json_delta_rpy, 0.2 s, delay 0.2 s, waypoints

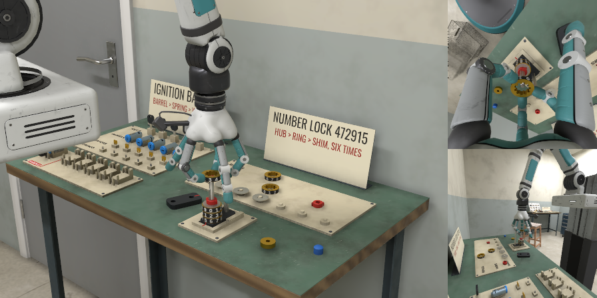R 455 17 102, 0 0 -100, 100 0 0, 34, tips 0 -25 132, 100 -32 140, 15 20 132, -15 20 132, -90 -29 145. Base. Camera -225 -894 593, 58 74 -35, 78 -62 -1

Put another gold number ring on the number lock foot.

{"arm": {"position": {"x": -0.5, "y": 0.2, "z": -43.2}, "rotation": {"roll": -0.1, "pitch": -0.5, "yaw": -2.2}, "grip": 0.13, "thumb": {"thumb_x": 0.0, "thumb_y": 6.9, "thumb_z": -4.5}, "index": {"index_x": -0.1, "index_y": 0.0, "index_z": 0.1}, "middle": {"middle_x": -3.9, "middle_y": -5.6, "middle_z": -3.3}, "ring": {"ring_x": 3.8, "ring_y": -4.9, "ring_z": -2.8}, "little": {"little_x": 0.3, "little_y": 0.2, "little_z": 0.2}}, "base": {"forward": 0.7, "left": -0.1, "turn_left": 0.0}}
